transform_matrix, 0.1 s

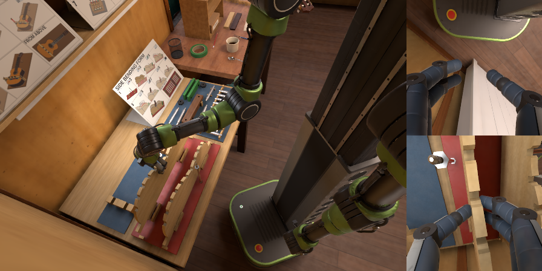R 518 -193 996, -10 6 -99, -76 63 12, 6, tips 0 -10 144, 12 13 146, -12 13 146. L 35 220 661, 0 0 -100, -100 0 0, 34, tips 0 26 146, 12 -25 147, -12 -25 147. Base. Camera 388 295 1846, -9 -56 -83, -95 30 -10
right matrix: -0.638 -0.763 -0.103 0.518 -0.770 0.634 0.065 -0.193 0.016 0.121 -0.993 0.996; gripper: 0.006; thumb: 0.000 -0.010 0.144; index: 0.012 0.013 0.146; middle: -0.012 0.013 0.146
left matrix: 0.000 -1.000 -0.003 0.035 -1.000 0.000 0.003 0.220 -0.003 0.003 -1.000 0.661; gripper: 0.034; thumb: 0.000 0.026 0.146; index: 0.012 -0.025 0.147; middle: -0.012 -0.025 0.147
base: 0.000 0.000 0.000

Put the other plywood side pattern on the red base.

right matrix: -0.638 -0.764 -0.100 0.518 -0.770 0.634 0.065 -0.193 0.014 0.118 -0.993 0.988; gripper: 0.000; thumb: 0.000 0.014 0.130; index: 0.012 -0.009 0.136; middle: -0.012 -0.008 0.136
left matrix: 0.000 -1.000 -0.003 0.035 -1.000 0.000 0.002 0.220 -0.002 0.003 -1.000 0.661
